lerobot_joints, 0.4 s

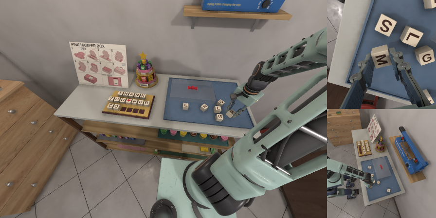R joints 48 20 22 117 -14 41 -144, 407 -214 902, 4 -6 -100, 79 62 0, 33. Torso joints 304. Base. Camera -7 144 1431, 59 7 -81, 12 -99 0
{"j1.pos": 47.7, "j2.pos": 19.9, "j3.pos": 22.3, "j4.pos": 117.4, "j5.pos": -14.2, "j6.pos": 41.2, "j7.pos": -144.3, "grip.pos": 24, "t1.pos": 303.9, "forward.pos": 0.0, "left.pos": 0.0, "turn_left.pos": 0.0}

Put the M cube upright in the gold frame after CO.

{"j1.pos": 39.8, "j2.pos": 13.8, "j3.pos": 24.3, "j4.pos": 123.0, "j5.pos": -12.8, "j6.pos": 41.8, "j7.pos": -130.2, "grip.pos": 20, "t1.pos": 303.9, "forward.pos": -0.1, "left.pos": -0.2, "turn_left.pos": 0.0}
